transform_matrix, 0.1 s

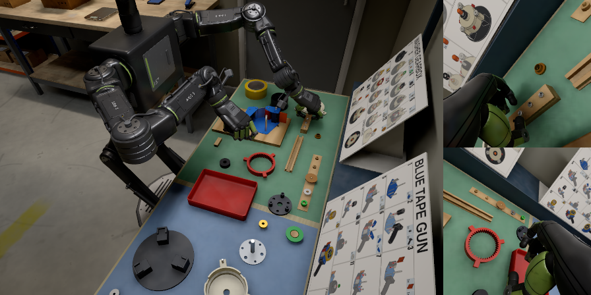R 447 -122 152, 0 0 -100, 98 -18 0, 27, tips 16 18 107, 16 76 108, 6 43 74, -10 40 66, -21 39 59. L 620 202 27, 1 27 -96, -100 1 0, 10, tips 18 -29 107, 18 -65 108, 6 -43 74, -10 -40 66, -21 -39 60. Base. Camera 712 -769 799, -33 63 -70, 92 40 -7
right matrix: 0.176 0.984 0.000 0.447 0.984 -0.176 -0.003 -0.122 -0.003 0.000 -1.000 0.152; gripper: 0.027; thumb: 0.016 0.018 0.107; index: 0.016 0.076 0.108; middle: 0.006 0.043 0.074; ring: -0.010 0.040 0.066; little: -0.021 0.039 0.059
left matrix: -0.009 -1.000 0.006 0.620 -0.962 0.010 0.272 0.202 -0.272 -0.004 -0.962 0.027; gripper: 0.010; thumb: 0.018 -0.029 0.107; index: 0.018 -0.065 0.108; middle: 0.006 -0.043 0.074; ring: -0.010 -0.040 0.066; little: -0.021 -0.039 0.060
base: 0.000 0.000 0.000

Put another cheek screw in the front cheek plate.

right matrix: 0.176 0.984 0.000 0.447 0.984 -0.176 -0.002 -0.122 -0.002 0.000 -1.000 0.152; gripper: 0.026; little: -0.021 0.039 0.060
left matrix: -0.010 -1.000 0.007 0.620 -0.962 0.012 0.272 0.202 -0.272 -0.004 -0.962 0.022; middle: 0.006 -0.044 0.074; little: -0.021 -0.038 0.059
